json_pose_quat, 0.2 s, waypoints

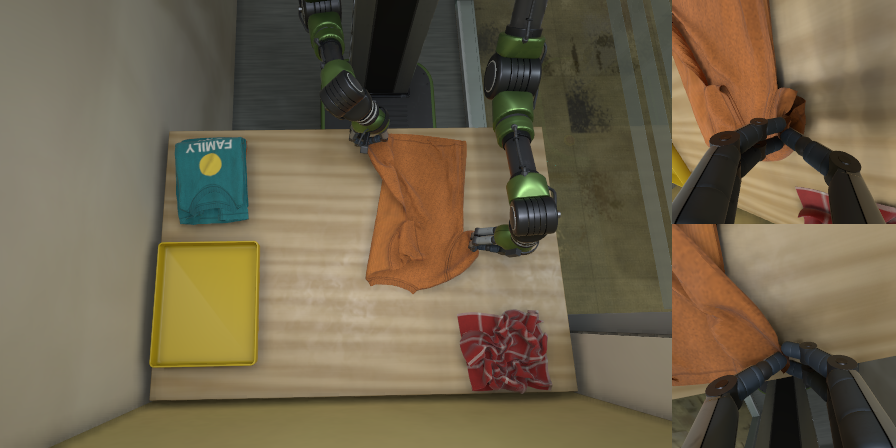R 394 -105 42, 0 1 -100, -14 -99 -1, 0, tips 0 -6 142, 12 6 144, -12 7 144. L 681 160 65, -3 -40 -91, 33 86 -39, 0, tips 0 5 142, 12 -7 144, -12 -7 144. Base. Camera 859 -205 1093, -22 1 -97, 1 100 1
{"right": {"position": [0.394, -0.105, 0.042], "rotation": [0.003, -0.998, 0.070, 0.000], "gripper": 0.000, "thumb": [0.000, -0.006, 0.142], "index": [0.012, 0.006, 0.144], "middle": [-0.012, 0.007, 0.144]}, "left": {"position": [0.681, 0.160, 0.065], "rotation": [0.018, 0.168, 0.964, -0.205], "gripper": 0.000, "thumb": [0.000, 0.005, 0.142], "index": [0.012, -0.007, 0.144], "middle": [-0.012, -0.007, 0.144]}, "base": [0.000, 0.000, 0.000]}

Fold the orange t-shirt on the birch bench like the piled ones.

{"right": {"position": [0.392, -0.102, 0.046], "rotation": [-0.003, -0.997, 0.075, -0.001], "thumb": [0.000, 0.008, 0.134], "index": [0.012, -0.007, 0.138], "middle": [-0.012, -0.005, 0.139]}, "left": {"rotation": [0.020, 0.164, 0.965, -0.205], "thumb": [0.000, -0.010, 0.133], "index": [0.012, 0.006, 0.138], "middle": [-0.012, 0.006, 0.138]}, "base": [0.000, -0.001, 0.000]}
